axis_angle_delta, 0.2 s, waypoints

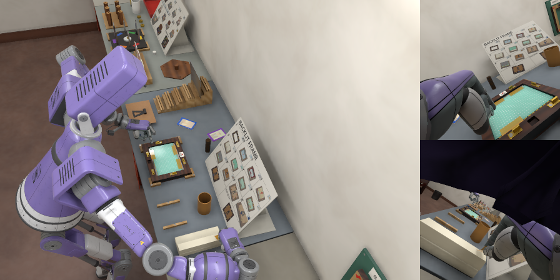R 460 -347 105, 1 53 -85, 1 85 53, 0, tips 15 40 124, 17 51 125, 7 44 68, -10 41 60. L 320 225 87, 38 -27 -88, -89 15 -43, 0, tips 21 -44 80, 18 -48 125, 6 -43 74, -10 -41 66. Base. Camera 146 -971 1388, 25 63 -73, 95 -32 4

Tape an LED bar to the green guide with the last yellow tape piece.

right position: -0.2 0.8 2.2; thumb: 0.1 1.0 -0.3; index: 0.2 -1.0 -0.3; middle: 0.0 0.0 -0.2; ring: 0.0 0.1 -0.3
left position: 0.0 0.0 0.0; thumb: 0.0 0.0 0.0; index: 0.0 0.0 0.0; middle: 0.0 0.0 0.0; ring: 0.0 0.0 0.0
